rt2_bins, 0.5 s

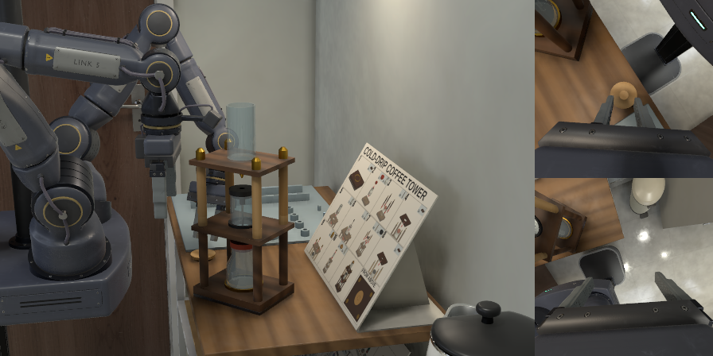R 241 -335 293, 0 0 -100, -20 -98 0, 110. L 356 115 55, -24 -33 -91, -81 59 0, 36. Base. Camera 172 -1631 712, 18 94 -28, 98 -19 -1

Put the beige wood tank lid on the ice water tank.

0 128 128 128 128 128 128 0 122 119 110 128 128 128 172 128 128 128
